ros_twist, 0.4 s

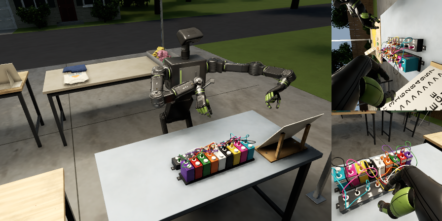R 457 -17 217, 35 39 -85, 75 -66 0, 13, tips 15 27 124, 15 67 125, 6 44 74, -10 40 66, -22 39 60. L 610 328 273, 65 -30 -70, 41 91 0, 13, tips 15 -27 124, 15 -67 125, 6 -44 74, -10 -40 66, -21 -39 59. Base. Camera 1524 -659 935, -83 27 -49, 33 94 -4

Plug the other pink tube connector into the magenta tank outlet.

right_twist: {linear: {x: -0.111, y: -0.058, z: 0.033}, angular: {x: -0.02, y: 0.04, z: -0.01}}
right_gripper: {position: 0.013}
right_thumb: {thumb_x: 0.000, thumb_y: 0.000, thumb_z: 0.000}
right_index: {index_x: 0.000, index_y: 0.000, index_z: 0.000}
right_middle: {middle_x: 0.000, middle_y: 0.000, middle_z: 0.000}
right_ring: {ring_x: 0.000, ring_y: 0.000, ring_z: 0.000}
right_little: {little_x: 0.000, little_y: 0.000, little_z: 0.000}
left_twist: {linear: {x: 0.000, y: 0.000, z: 0.000}, angular: {x: 0.00, y: 0.00, z: 0.00}}
left_gripper: {position: 0.013}
left_thumb: {thumb_x: 0.000, thumb_y: 0.000, thumb_z: 0.000}
left_index: {index_x: 0.000, index_y: 0.000, index_z: 0.000}
left_middle: {middle_x: 0.000, middle_y: 0.000, middle_z: 0.000}
left_ring: {ring_x: 0.000, ring_y: 0.000, ring_z: 0.000}
left_little: {little_x: 0.000, little_y: 0.000, little_z: 0.000}
cmd_vel: {linear: {x: 0.000, y: 0.000}, angular: {z: 0.000}}
